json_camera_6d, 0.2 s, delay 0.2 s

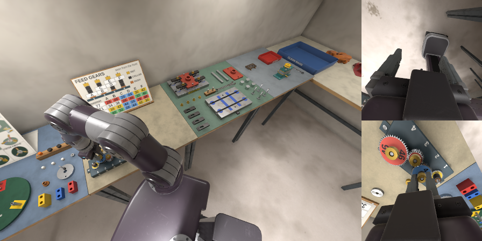R -444 194 774, 0 58 81, -8 81 -58, 22. L -481 519 353, 0 58 81, 30 -78 55, 94. Base. Head -72 54. Camera 827, 0 -58 -81
{"right": {"position": [-0.444, 0.194, 0.774], "rotation": [0.996, 0.068, -0.050, -0.084, 0.809, -0.582], "gripper": 0.022}, "left": {"position": [-0.481, 0.519, 0.353], "rotation": [-0.953, -0.246, 0.177, 0.303, -0.776, 0.554], "gripper": 0.094}, "base": [0.000, 0.000, 0.000], "head": [-1.263, 0.950]}

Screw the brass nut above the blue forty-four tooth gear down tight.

{"right": {"position": [-0.444, 0.194, 0.774], "rotation": [0.997, 0.072, -0.043, -0.083, 0.808, -0.583], "gripper": 0.037}, "left": {"position": [-0.481, 0.519, 0.353], "rotation": [-0.953, -0.247, 0.177, 0.303, -0.775, 0.554], "gripper": 0.094}, "base": [0.000, 0.000, 0.000], "head": [-1.262, 0.950]}
